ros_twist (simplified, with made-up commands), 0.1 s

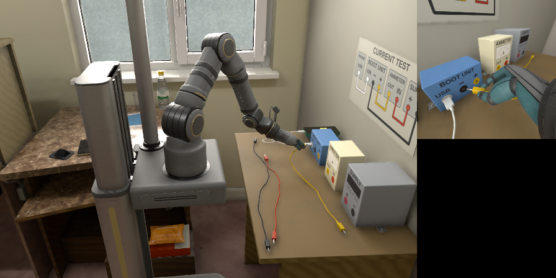R 492 182 61, 68 29 -67, 41 -91 2, 1, tips 14 30 104, 16 48 105, 6 38 52. Base. Camera 78 -905 693, 5 88 -47, 100 -7 -3

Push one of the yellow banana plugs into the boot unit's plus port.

twist: {linear: {x: -0.010, y: -0.041, z: -0.029}, angular: {x: 0.00, y: 0.00, z: -0.68}}
gripper: {position: 0.000}
thumb: {thumb_x: 0.003, thumb_y: 0.004, thumb_z: -0.009}
index: {index_x: 0.006, index_y: -0.011, index_z: -0.012}
middle: {middle_x: 0.000, middle_y: 0.000, middle_z: 0.000}
cmd_vel: {linear: {x: 0.000, y: 0.000}, angular: {z: 0.00}}
